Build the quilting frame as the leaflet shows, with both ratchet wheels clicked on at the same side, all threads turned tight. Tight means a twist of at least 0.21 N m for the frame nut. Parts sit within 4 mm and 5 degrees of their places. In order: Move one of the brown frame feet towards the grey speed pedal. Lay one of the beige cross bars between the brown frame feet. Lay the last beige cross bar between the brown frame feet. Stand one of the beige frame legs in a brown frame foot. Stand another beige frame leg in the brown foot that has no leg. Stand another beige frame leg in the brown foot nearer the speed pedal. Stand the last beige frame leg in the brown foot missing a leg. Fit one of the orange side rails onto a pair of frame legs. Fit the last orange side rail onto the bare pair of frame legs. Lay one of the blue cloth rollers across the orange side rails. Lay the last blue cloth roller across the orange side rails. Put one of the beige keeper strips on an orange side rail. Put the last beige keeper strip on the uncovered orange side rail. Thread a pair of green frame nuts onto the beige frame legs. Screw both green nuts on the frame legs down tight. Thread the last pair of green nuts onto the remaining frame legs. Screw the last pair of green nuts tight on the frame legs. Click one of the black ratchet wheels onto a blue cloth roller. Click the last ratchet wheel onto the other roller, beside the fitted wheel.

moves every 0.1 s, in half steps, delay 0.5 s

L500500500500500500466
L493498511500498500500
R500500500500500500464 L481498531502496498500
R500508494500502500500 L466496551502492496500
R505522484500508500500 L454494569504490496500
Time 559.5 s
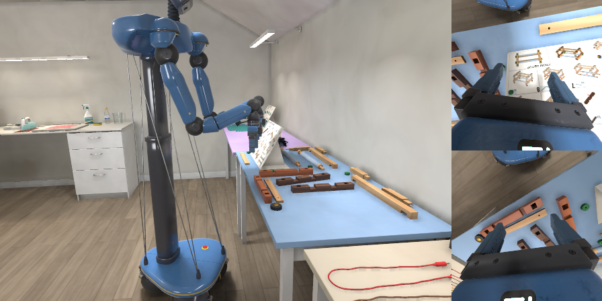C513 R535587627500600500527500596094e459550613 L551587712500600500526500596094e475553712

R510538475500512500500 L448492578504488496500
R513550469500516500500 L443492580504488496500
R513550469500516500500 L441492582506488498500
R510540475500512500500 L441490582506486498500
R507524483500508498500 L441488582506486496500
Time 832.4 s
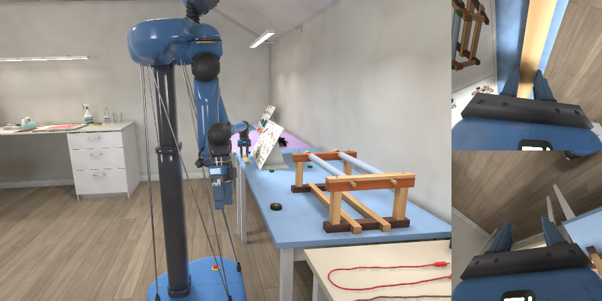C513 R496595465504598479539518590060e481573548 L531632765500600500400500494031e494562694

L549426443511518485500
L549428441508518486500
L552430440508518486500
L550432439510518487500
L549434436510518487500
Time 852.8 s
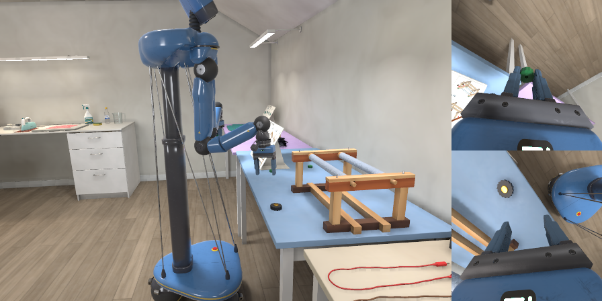C513 R544603571507600494408508538068e471573602 L482597792501598521442484579028e472573709

R519508562501464503500
R517510562501464503500
R517508562502464501500
R517508562502462501500
R517508562500462500500
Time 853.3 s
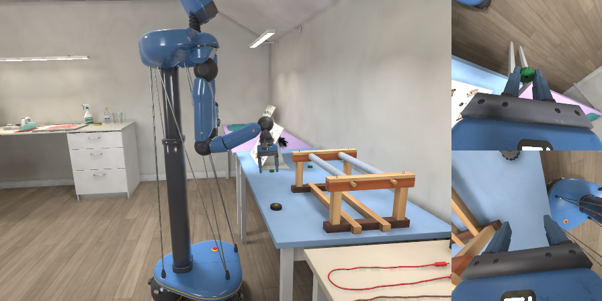C513 R550605588507600496400507504068e471573600 L477595790501597522451481585028e471573706

R516508564499464502500
R516508564501464503500
R515508563502464501500
R515508563502464501500
R514508565499464502500
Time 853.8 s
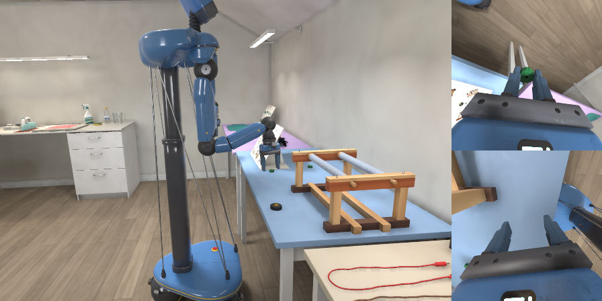C513 R555608605506600499405505469068e475573599 L477595790501597522451481585028e471573706

R514508565499464502500
R513508566502464501500
R513506566502464501500
R512506564500464500500
R512508564500464500500
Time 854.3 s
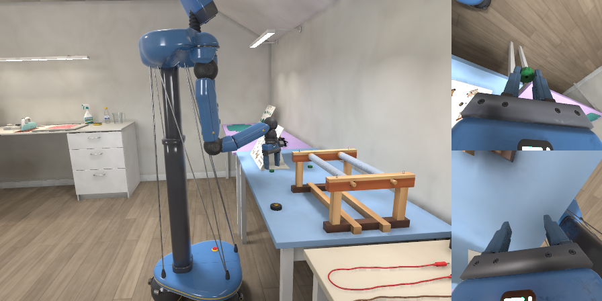C513 R559611623504600500422503438068e482573600 L477595790501597522451481585028e471573706

R513508566499464502500
R511506566501464503500
R511504566502464501500
R509506565500464500500
R509506565500464500500
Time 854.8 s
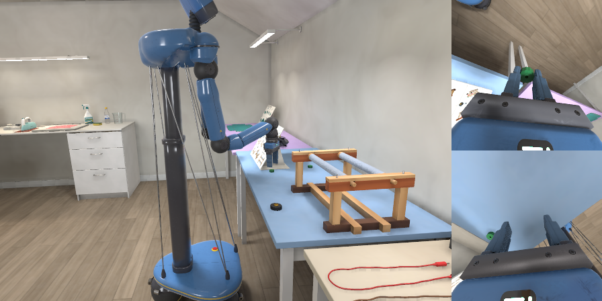C513 R563613642503600501448502415068e491572605 L477595790501597522451481585028e471573706

R509504565500464500500
R508504562500464500500
R508504558499466502500
R506502546501474503500
R503502534502482501500
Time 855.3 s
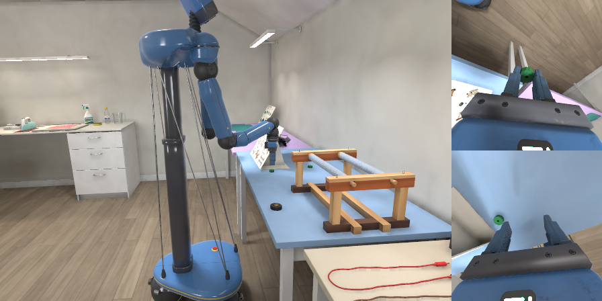C513 R566615660501600501481501402068e499569614 L477595790501597522451481585028e471573706

R501502518501490498500
hold
hold
hold
hold
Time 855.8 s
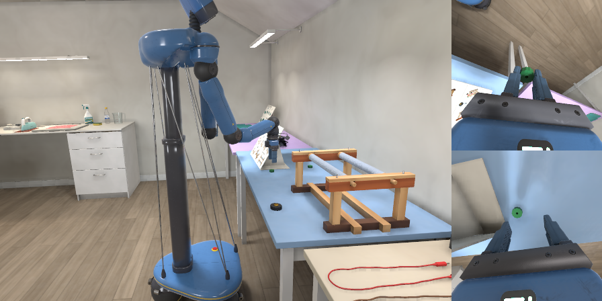C513 R568616675500600500511500401068e507565623 L477595790501597522451481585028e471573706

R500518504501500503500 L500500500
R501538507
R503548503
R502550501
R500548500
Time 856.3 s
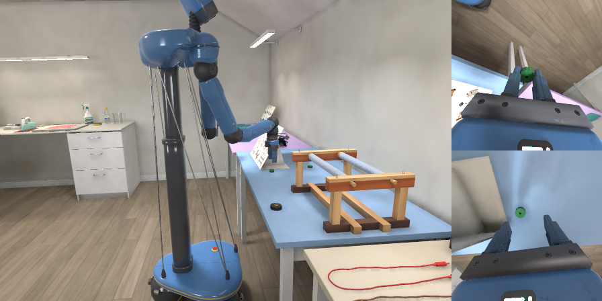C513 R568616677501600501514501401068e507564625 L477595790501597522451481585028e471573706

R500542500
R500534500
R500526500
R498514499
hold
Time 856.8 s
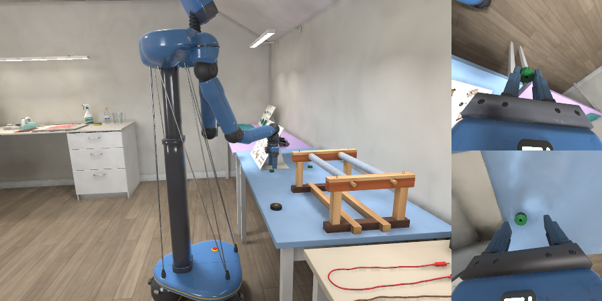C513 R569628678499600501514501401068e508564625 L477595790501597522451481585028e471573706

hold
R500498500500500500460
R500500500500500500460
R500500500500500500460
hold
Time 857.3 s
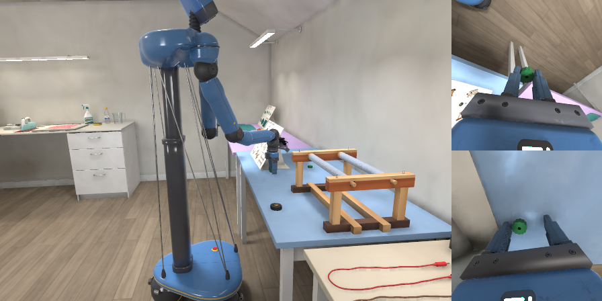C513 R569635678499600501514501401068e509563626 L477595790501597522451481585028e471573706

R500500500500500500460
R500500500500500500462
hold
hold
hold
hold
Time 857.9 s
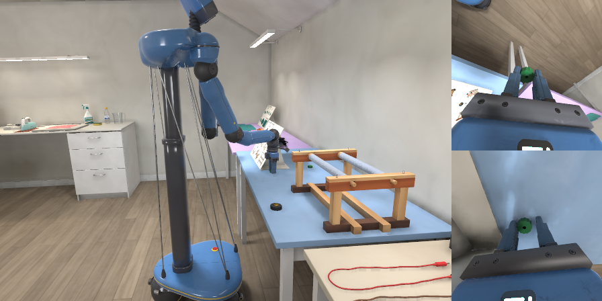C513 R569635678499600501514501401031e509563626 L477595790501597522451481585028e471573706

R500482500 L521502487498498499500
R500462500 L544504473497494497500
R500442500 L565508460495488496500
R502428494500502500500 L580510449495486496500
R518426473502510496500 L587510444493484495500
R536430450503518493500 L589508440492484492500
R545434435501520492500 L589508438492484492500
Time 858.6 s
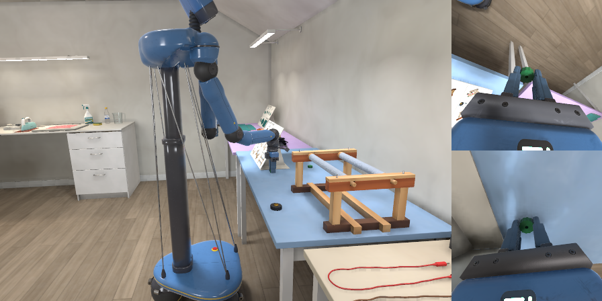C513 R569633678499600501514501401028e509564626 L479595789501598522450482585028e471573705

R548438427501520492500 L588510437494484493500
R547442425502520490500 L585510434494484493500
R548446423502520490500 L583508429494484493500
R547448420501520492500 L578506424492484492500
R548448418501520492500 L572506422492484492500
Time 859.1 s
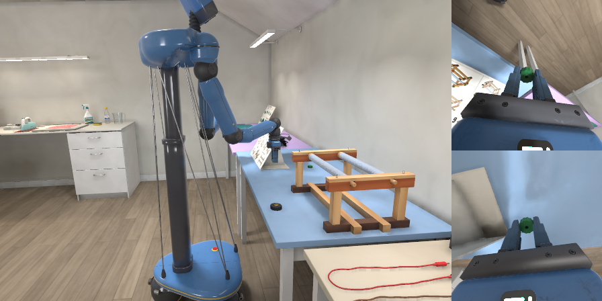C513 R573615672503600503506502400028e508565622 L500598775502598517439488578028e468573699

R546450417502518490500 L567504415494482493500
R545450419502518490500 L560504410494482493500
R544450417501520492500 L553502405492484492500
R543452414501520492500 L550500404492484492500
R539456412501518492500 L548500403493484495500
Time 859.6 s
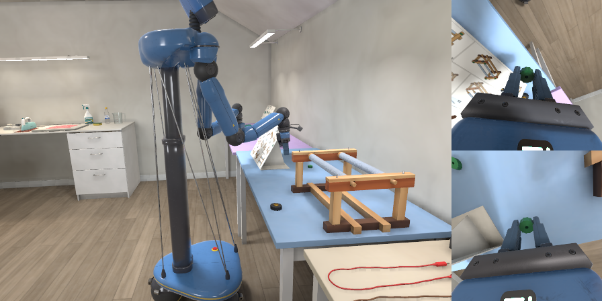C513 R586599651512599504487505401028e511566615 L523600756505599513427495568028e464573701

R540456411501518492500 L544498401493484495500
R537460407503520493500 L542498401492482494500
R532466405502520494500 L541498400492482494500
R527474401502520496500 L541496398493484495500
R522484398501520498500 L543496399493484495500
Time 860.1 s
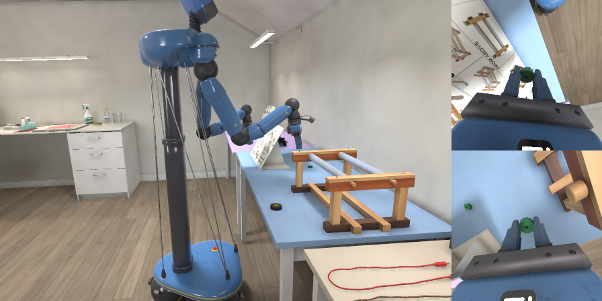C513 R598585628521598503470509405028e517564609 L539601732509599509417502555028e463573704

R514492395502520501500 L542494401493482495500
R508500395501520503500 L544494401493482495500
R502504394502520505500 L546492402494484498500
R497506394502520505500 L546490402494484498500
R495506395501520507500 L544490401494482498500
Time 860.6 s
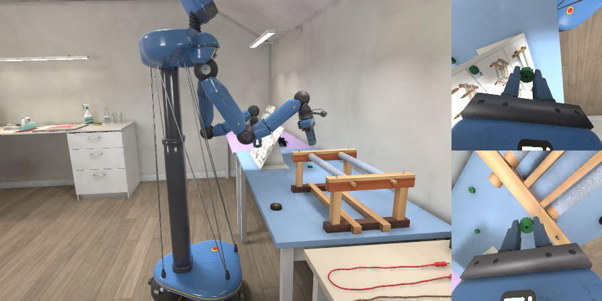C513 R608575601527596501454514412028e524561600 L550601704512599506409508541028e470573707

R490508396503522508500 L544488401494482499500
R488506395503522508500 L545482404496482500500
R486506396502520510500 L543480405496482500500
R482506394502520510500 L541478404495482502500
R479506396502520510500 L538474405497480503500
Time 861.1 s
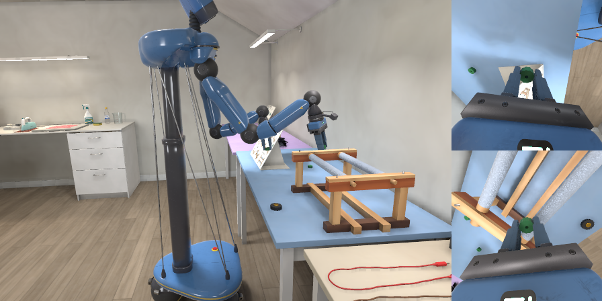C513 R610575572524597498437514423028e528557588 L562599677514599504404513525028e485572701

R479504397502520510500 L534470406496480505500
R476502398502522510500 L532466405496480505500
R473498399503522508500 L529462406498480506500
R471496399503522508500 L527460407498480506500
R473494406502522510500 L525460406497478507500
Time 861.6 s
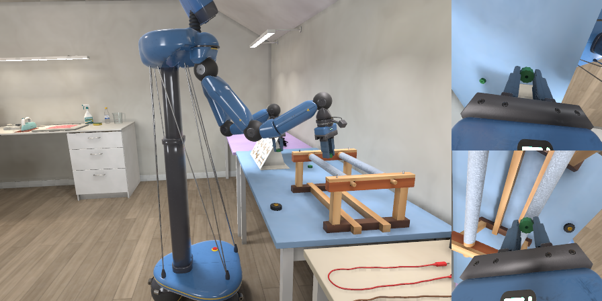C513 R606577543514599498422510438028e531552574 L574595650513599503401513507028e503565687

R476494418502522510500 L521462405497476507500
R483504447501516507500 L517468409497478507500
R492514477 L512476420496480505500
R498512495500502500500 L507494449497486503500
L501510477497492501500
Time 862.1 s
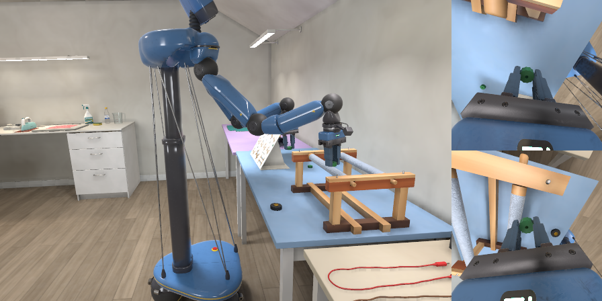C513 R599578514505600500410504456028e534542559 L583585624507600503401507487028e519550669

R499500502 L500512496
L500504500
L502502501
hold
hold
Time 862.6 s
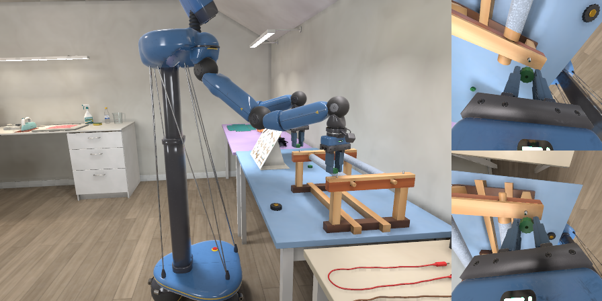C513 R596580501500600501406500467028e535534551 L587579601500600502405501468028e529530654

hold
R501496492 L501498494
R505496483 L504496486
R507496479 L506496481
R506498481 L505498483
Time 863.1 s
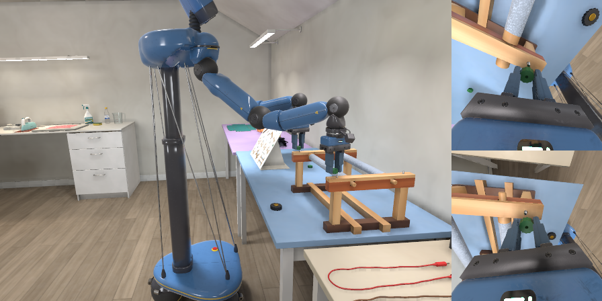C513 R596580501500600501406500467028e535534551 L587580600500600501406500467028e529529654

R504498486 L503498488
R501500494 L502500494
R500504500498500499500 L500504500
R499508502 L499508502
R499512502 L499512502
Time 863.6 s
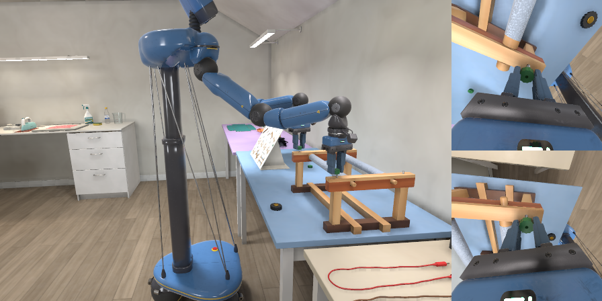C513 R597580498500600501406500467028e536531549 L588580598500600501406500467028e530525652

R500512500 L500512500
R500508500 L500510500
hold
hold
hold
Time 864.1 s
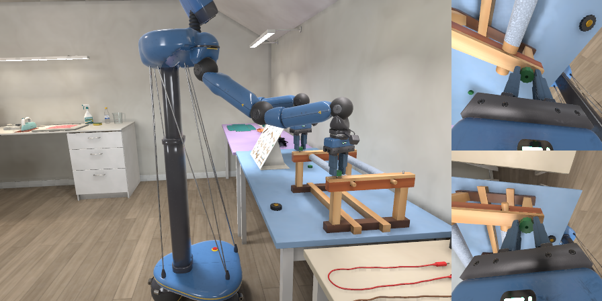C513 R597581496500600500406500467028e537529548 L589581596500600501406500467028e531523651

R500504500502544501500 L500506500500544500500
R500504500502588501500 L500506500500588500500
R500504500501602503500 L500506500500604500500
R500504500501604503500 L500506500500606500500
R499504502501606503500 L500506500500606500500
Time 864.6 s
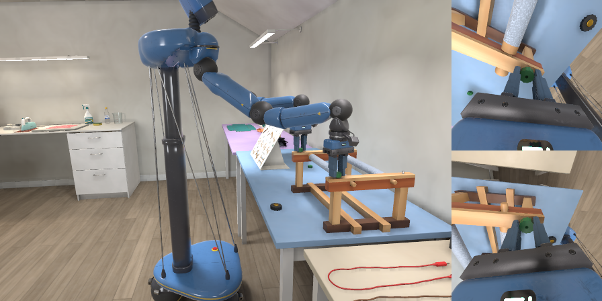C513 R597582496501600500406501467028e537529548 L589582596500600501406500467028e531522650

R499504502501604503500 L502506501499606502500
R499504502502604501500 L502506501501606503500
R499504502504604502500 L500506500500604500500
R501504503504606502500 L500506500500606500500
R501504503504606502500 L500506500502606501500
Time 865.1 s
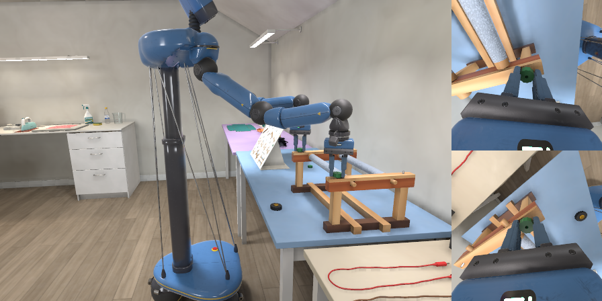C513 R597582496501600500411501546028e537529548 L589582596500600501412500547028e531523651

R501504503504604502500 L500506500502606501500
R501504503504604502500 L500506500502606501500
R501504503504604502500 L500506500502606501500
R501504503504604500500 L501506503502606501500
R501504503504604500500 L501506503502606501500
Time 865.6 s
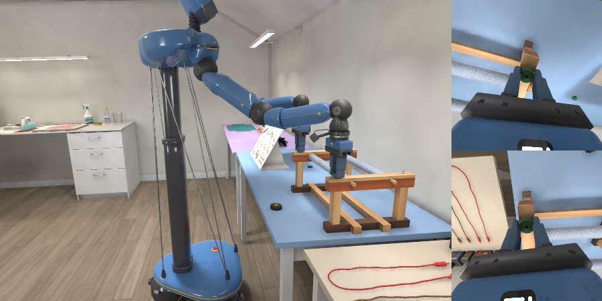C513 R597582496501600499490501600028e536530548 L589582596500600500491500600028e531523651

R501504503503604499500 L500506500502606501500
R502504501503604499500 L500506500502606501500
R502504501503604499500 L500506500502606501500
R502504501503606499500 L499506502503606499500
R502504501503604499500 L499506502503606499500
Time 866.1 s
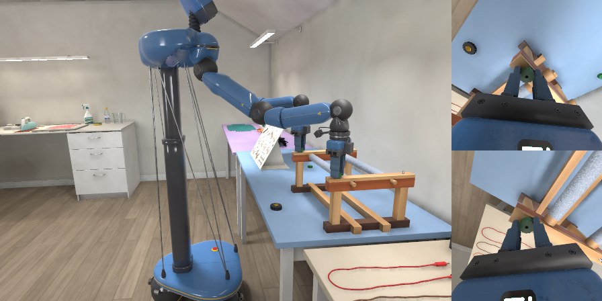C513 R597582496500600500578500563028e537529548 L589582596500600500579500561028e531523651

R502504501503604499500 L500506500502606501500
R502504501503604499500 L500506500502606501500
R502504501502604501500 L500506500500606500500
R502504501500604500500 L500506500500604500500
R502504501500606500500 L500506500500606500500
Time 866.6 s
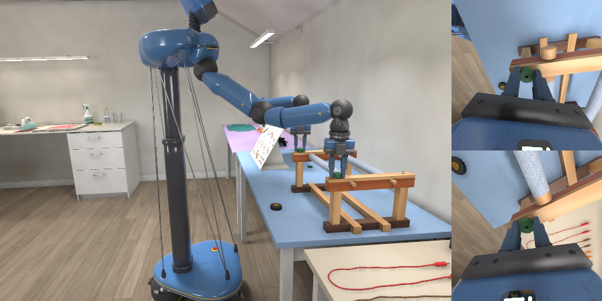C513 R597582496500600500595500469028e537529548 L589582596500600500594500467028e531523651

R500504500502606501500 L500506500500606500500
R500504500502604501500 L500506500503606499500
R502504501502596501511 L500506500503598499511
R502502501500558500500 L499502502500558500500
R502500501500508500500 L499500502500508500500
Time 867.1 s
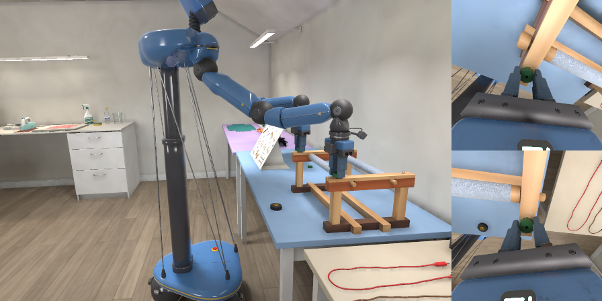C513 R597582496500600500527500404028e537529548 L589582596500600500523500403028e531523651

R500498500500454500500 L499498502501456498500
R500498500501414498500 L500498500501416498500
R499498502501398498500 L498498499500400500500
R497498501500396500500 L498498499500396500500
R497500501500396500500 L500498500500396500500
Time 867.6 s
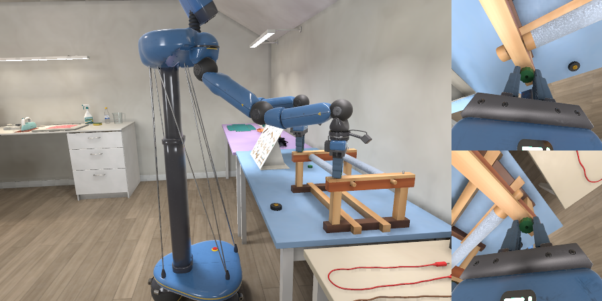C513 R597582496500600500455500411028e537529548 L589582596500600500452500413033e531523651

R500500500501396498500 L500500500500396500500
R500500500501396498500 L499500502500396500500
R500498500498396499500 L499500502501394498500
R500498500498396499500 L500500500501394498500
R500500500500396500500 L500500500500396500500
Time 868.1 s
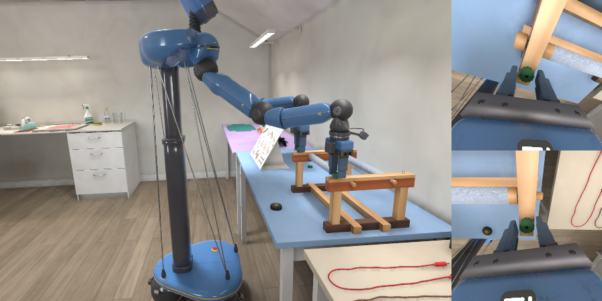C513 R597582496500600501536501407039e537529548 L589582596500600501532500405039e531523651

R500500500500396500500 L499498502498396499500
R499498502501396498500 L499500502498396499500
R499498502501396498500 L500500500500396500500
R498500499500394500500 L500498500500396500500
R498500499498396499500 L498498499500396500500
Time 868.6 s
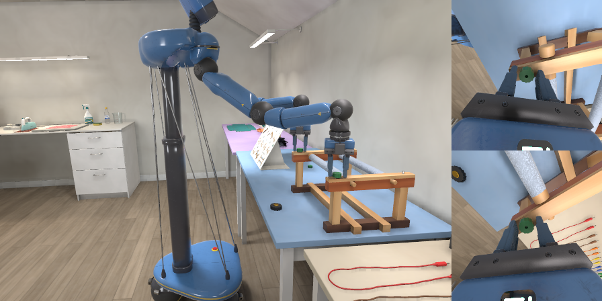C513 R597582496500600501598500480039e537529548 L589582596500600501597500476039e531523651

R500498500499396497500 L497500501500396500500
R500500500500396500500 L500500500501396498500
R500500500500396500500 L500500500501396498500
R499498502500396500500 L500498500498396499500
R499498502499396497500 L499500502498394499500
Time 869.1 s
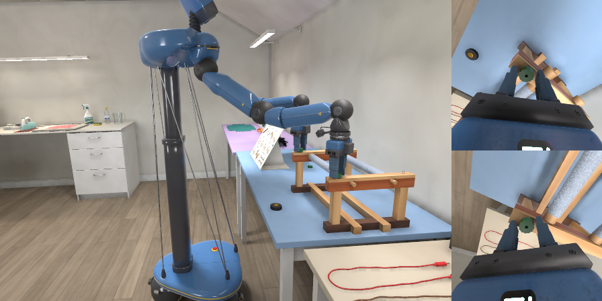C513 R597582496500600501570499572039e537529548 L589582596500600501573500568039e531523651

R500500500499396497500 L499500502500394500500
R498500499500394500500 L500498500500396500500
R500498500500394500500 L500500500500396500500
R500500500498396499500 L500500500500396500500
R500500500499396497500 L500498500499396497500
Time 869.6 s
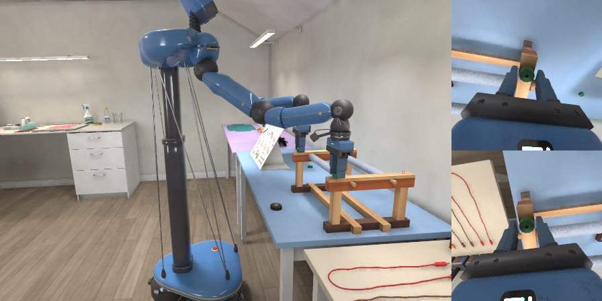C513 R597582496500600501478499597039e537529548 L589582596500600501482500598039e531523651

R499498502501404498485 L498500499499404497485
R499498502500444500500 L497500501500444500500
R500500500500492500500 L500498500500492500500
R500500500500546500500 L500500500500544500500
R500498500500586500500 L500500500500586500500
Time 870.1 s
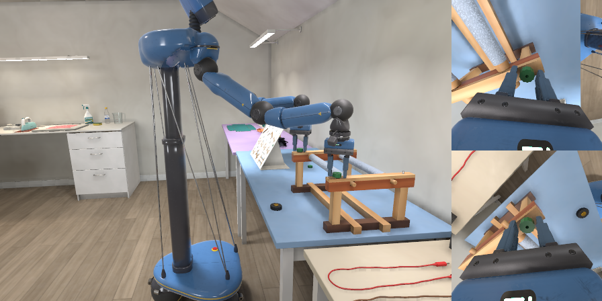C513 R597582496500600500406500533039e537529548 L589582596500600501407500537039e531522651

R500498500499602502500 L499500502500602500500
R500498500501604503500 L499500502502604501500
R499498502502604501500 L500500500502604501500
R499498502500604500500 L500500500501606503500
R499498502501604503500 L499500502501606503500
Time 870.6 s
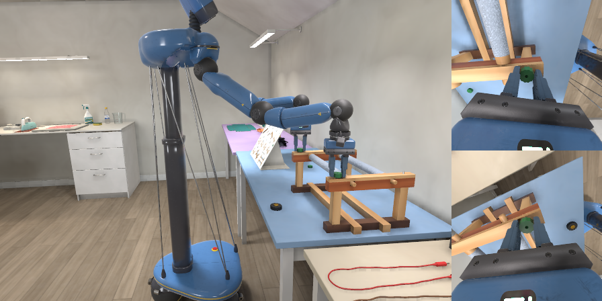C513 R597582496500600501403500524029e537529548 L589582596500600500404500527029e531523651

R499498502502604501500 L499500502500604500500
R499498502502606501500 L499500502500604500500
R499498502502606501500 L499500502502604501500
R500498500502604501500 L499500502502604501500
R500498500502604501500 L499500502502606501500
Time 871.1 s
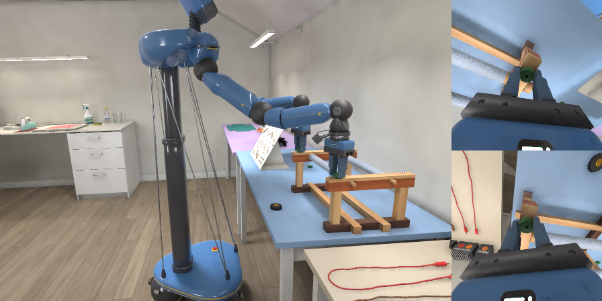C513 R597582496500600500467500594029e536530548 L589582596500600501471499596029e531523651

R499498502502604501500 L499500502502606501500
R499498502502604501500 L499500502502604501500
R500498500500606500500 L500500500500604500500
R500498500500606500500 L500500500500604500500
R499498502500604500500 L499500502500604500500
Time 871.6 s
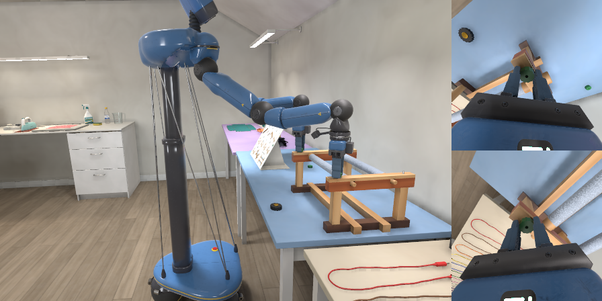C513 R597582496500600500562500579029e537529548 L589582596500600500565500576029e531523651

R500498500500604500500 L500500500500606500500
R500498500502604501500 L500500500500604500500
R500498500502604501500 L499500502500604500500
R499498502502604501500 L499500502500604500500
R499498502501598503500 L500500500502598501500
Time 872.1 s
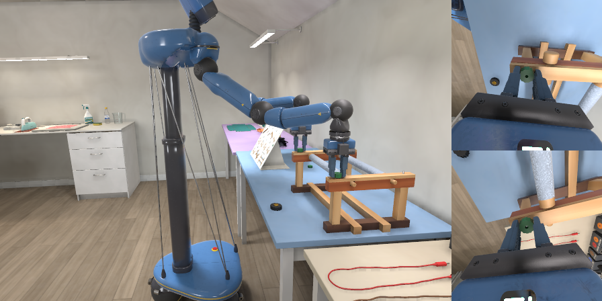C513 R597582496500600501600500490029e537529548 L589582596500600500599500486029e531523651

R499498502501560503500 L500500500502560501500
R499498502500520500500 L499500502500520500500
R499498502500504500500 L499500502500504500500
hold
R500498500502508501500 L499500502500508500500
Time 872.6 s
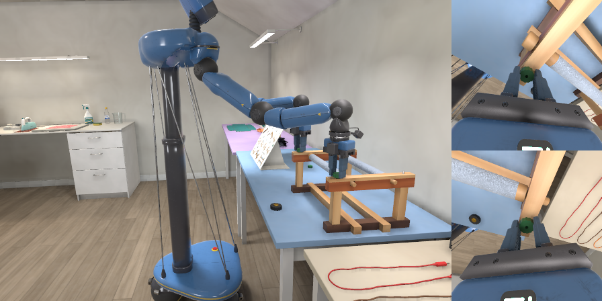C513 R597582496501600501547500412029e536529548 L589582596500600500543500410029e531524651

R500498500502544501500 L499500502500544500500
R499500502500582500500 L500500500502582501500
R499500502500600500500 L500500500502600501500
R499498502502596501510 L499500502500596500510
R499498502502558501500 L499500502500558500500
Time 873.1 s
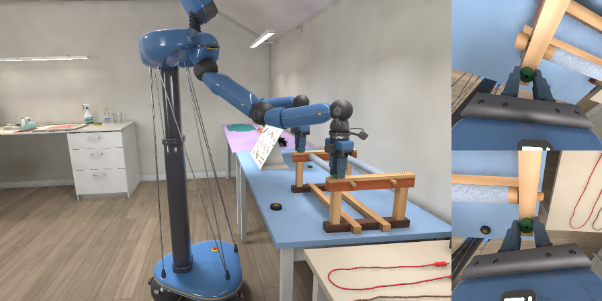C513 R597582496500600500529500404029e537529548 L589582596500600500525500403029e531523651

R500498500500508500500 L499500502502508501500
R500498500500454500500 L499500502501454498500
R499498502501414498500 L499500502501414498500
R499500502501398498500 L498500499500398500500
R500500500500396500500 L501496498500396500500
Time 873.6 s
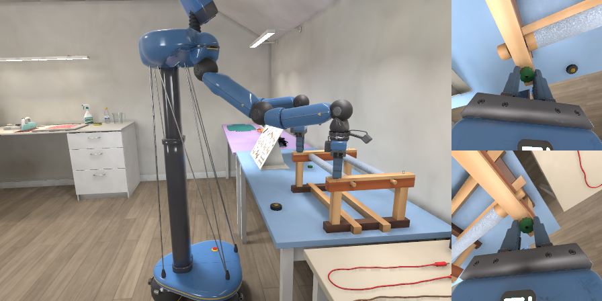C513 R597582496500600500457500410029e536530548 L589582596500600500453500412029e531524651

R500500500500396500500 L500498500500396500500
R500500500500396500500 L500500500500396500500
R498498499501396498500 L499500502500396500500
R500498500501396498500 L499498502501396498500
R499500502498396499500 L497500501501396498500
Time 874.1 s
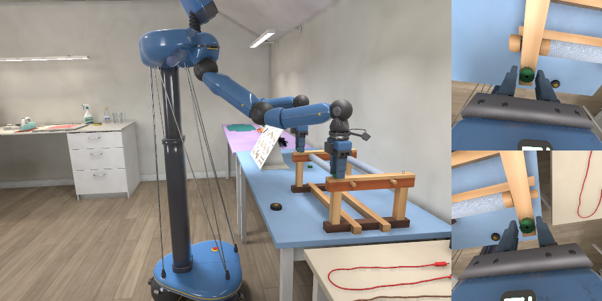C513 R597582497501600501517501401039e536530548 L589582596500600500512500401039e531524651

R499498502498396499500 L498500499500396500500
R497498501500396500500 L500500500500394500500
R500498500501396498500 L502498501500394500500
R500500500501394498500 L500498500498396499500
R500500500500394500500 L500498500499396497500
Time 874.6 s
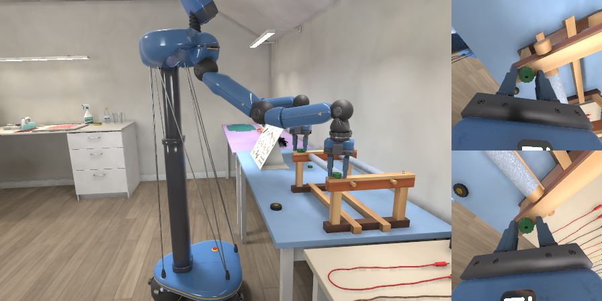C513 R597582496500600501592500461039e537529548 L589582596500600501590500457039e531523651

R498500499498396499500 L497500501500396500500
R500498500499396497500 L497500501500396500500
R499498502500396500500 L499500502500396500500
R500498500500396500500 L500500500500396500500
R500500500500396500500 L500498500500396500500
